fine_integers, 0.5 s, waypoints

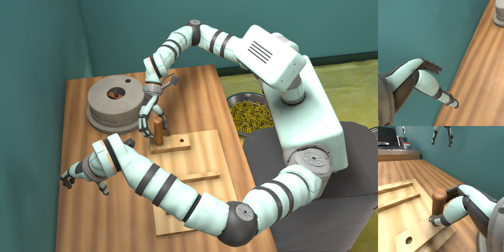R 525 -35 96, -36 50 -79, 80 59 0, 39, tips 13 15 104, 18 65 105, 3 66 105. L 698 236 210, 0 0 -100, -93 37 0, 80, tips 13 7 104, 18 -86 105, 3 -86 105. Base. Camera 501 785 1012, -6 -67 -74, -100 9 0
52487,-3542,9611,-11342,-22529,-3964,3856,1296,1454,10425,1784,6495,10537,331,6644,10502,69839,23557,21045,-17561,25998,1,8029,1285,690,10437,1774,-8600,10524,325,-8598,10535,0,0,0

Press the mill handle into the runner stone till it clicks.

52452,-3417,9448,-11341,-22525,-3956,3203,1262,1851,10463,1786,6084,10530,331,6141,10502,69837,23543,21049,-17562,25998,2,8033,1293,702,10463,1753,-8585,10510,326,-8617,10533,-2,0,0
